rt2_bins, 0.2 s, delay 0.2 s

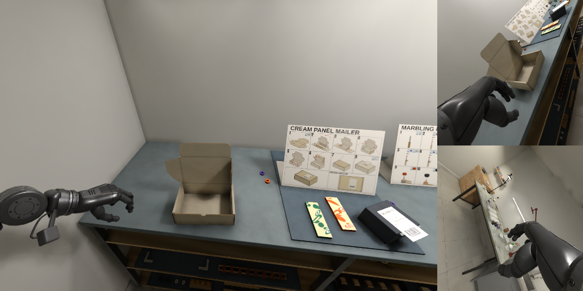R -216 -814 448, -54 7 -84, -69 -60 40, 65, tips 15 6 124, 23 87 126, 6 86 125, -10 40 66, -21 39 59. L 381 298 184, 15 -14 -98, -70 69 -21, 25, tips 15 -27 124, 24 -67 125, 6 -66 125, -10 -40 66, -22 -39 60. Base. Head 0 35. Camera 76 -1 650, 82 0 -57, 0 -100 0

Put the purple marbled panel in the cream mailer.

0 128 128 128 128 128 128 81 128 128 128 128 128 128 128 128 128 128 128 128 128 128 128 128 128 128 128 128 128 188 128 128 128 128 128 128 128 128 128 128 128 128 128 128 128 128 121 147 128 128
